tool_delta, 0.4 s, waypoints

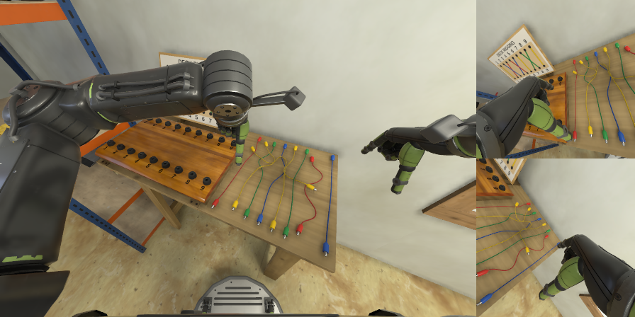R 333 283 245, 0 100 0, 0 0 100, 72, tips 15 -12 123, 15 106 124, 6 44 74, -10 40 66, -21 39 60. L 1 282 324, 0 100 0, 0 0 -100, 72, tips 15 12 123, 15 -106 124, 6 -44 74, -10 -40 66, -21 -39 60. Base. Head 0 46. Camera 526, 0 72 70, 100 0 0

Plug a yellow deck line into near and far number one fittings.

R502506502499496499486t500512501i500489501m500500501r500500500l501499500 L502502502497501504486t500488501i500511501m500500501r500500500l500500500 B500500500
